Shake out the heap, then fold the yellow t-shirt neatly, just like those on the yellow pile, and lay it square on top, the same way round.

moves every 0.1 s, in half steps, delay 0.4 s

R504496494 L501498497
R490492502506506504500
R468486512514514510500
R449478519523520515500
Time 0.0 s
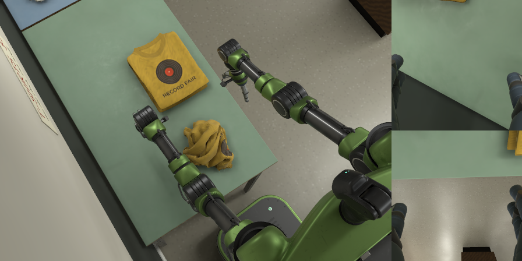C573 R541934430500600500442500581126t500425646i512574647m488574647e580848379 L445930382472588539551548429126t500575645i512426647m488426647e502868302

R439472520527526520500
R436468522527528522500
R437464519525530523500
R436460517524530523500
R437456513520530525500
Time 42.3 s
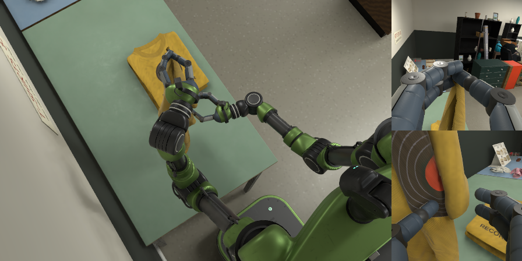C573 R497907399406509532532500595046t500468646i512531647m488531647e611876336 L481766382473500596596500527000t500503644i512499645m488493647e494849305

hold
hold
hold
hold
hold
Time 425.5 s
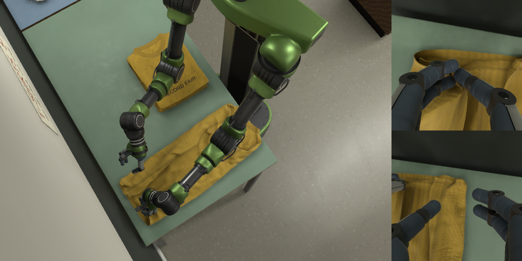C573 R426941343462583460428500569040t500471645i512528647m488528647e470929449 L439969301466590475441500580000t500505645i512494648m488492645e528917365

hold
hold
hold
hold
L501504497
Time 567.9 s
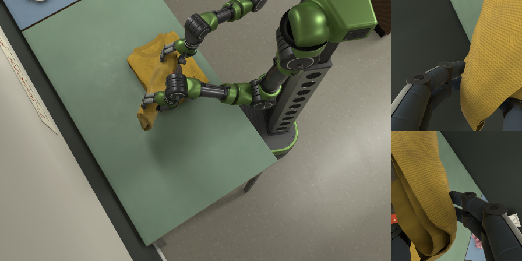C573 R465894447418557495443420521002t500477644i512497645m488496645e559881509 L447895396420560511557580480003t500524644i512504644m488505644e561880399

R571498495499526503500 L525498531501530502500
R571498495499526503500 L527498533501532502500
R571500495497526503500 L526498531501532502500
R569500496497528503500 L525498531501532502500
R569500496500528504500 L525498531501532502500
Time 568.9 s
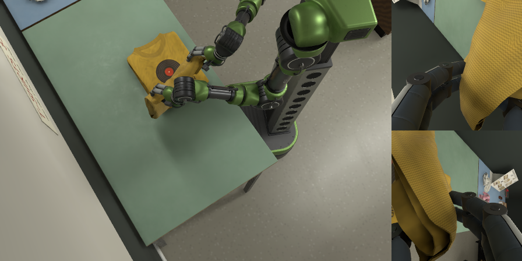C573 R493895446419553524459419541002t500477644i512497645m488496645e561880515 L456895409431557544541581459003t500524644i512504644m488505644e567880399

R527498498 L511498513
hold
R505500502500502500500
hold
hold
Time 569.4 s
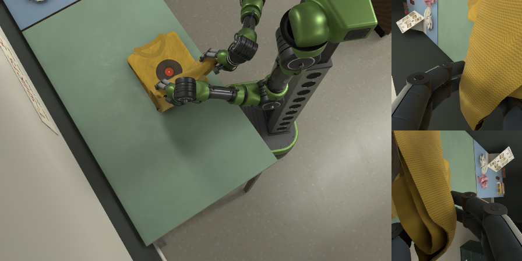C573 R506894445423552538468418548002t500478644i512497645m488496645e559881512 L461895415441557558532582452003t500524644i512504644m488505644e568880399

hold
hold
hold
hold
R504498500 L503498503
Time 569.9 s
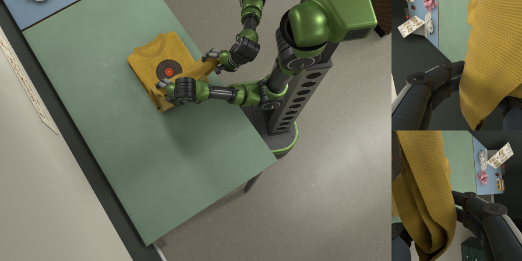C573 R508894445424552539469418548002t500478644i512497645m488496645e559881511 L462895416443557559531582452003t500524644i512504644m488505644e568880399

hold
hold
hold
hold
hold
hold
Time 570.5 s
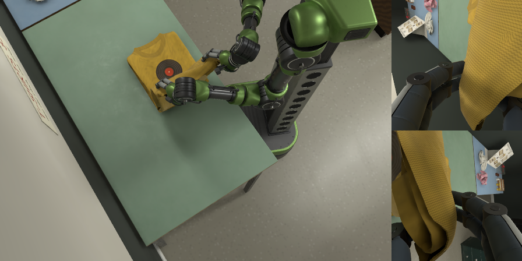C573 R508894445424552539469418548002t500478644i512497645m488496645e559881511 L462895416442557559531582452003t500524644i512504644m488505644e568880399

R501506502498500501500 L503506501
R499514503 L501514502498500501500
R500520504497500499500 L501520502497500499500
R500522504497500499500 L500520504
R497522510495500498500 L495520510495500498500
R493522515492500496500 L491522516492500496500
R489522521492500495500 L489522521492500495500
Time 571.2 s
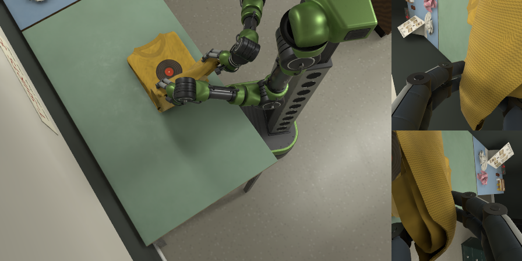C573 R508895445424552539469418549002t500478644i512497645m488496645e559881512 L462896416442557559531582451003t500524644i512504644m488505644e569880399

R488524524492500495500 L488522524492500495500
R486524526492500495500 L488524524492500495500
R488524526492500495500 L488522524490500495500
R488524526490500495500 L488522524492500495500
R488522524490500495500 L488522524492500495500
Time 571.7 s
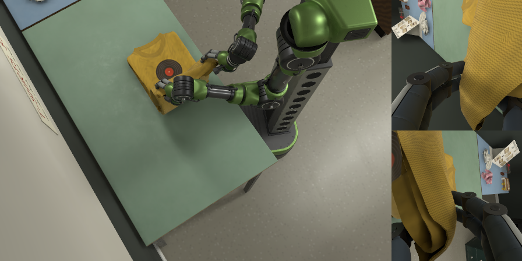C573 R506900447425555537467421551002t500477644i512497645m488496645e560880516 L460900418444560557533579449003t500524644i512504644m488505644e568880399

R488522524492500495500 L488524524492500495500
R488522524492500495500 L486522526492500495500
R488524524492502495500 L486522526492500495500
R488522526492502495500 L488522524492500495500
R488522526492502495500 L488522524492500495500
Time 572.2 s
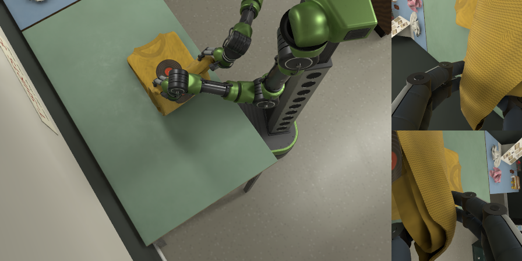C573 R503905452427560534464425556002t500477644i512497645m488496645e563879522 L457905423446565553536575444003t500524644i512504644m488505644e564880400

R488522526492500495500 L488522524492500495500
R488524524492500495500 L488522524492500495500
R489522523493500494500 L488522524492500496500
R491514516 L492514518493500498500
R497508510
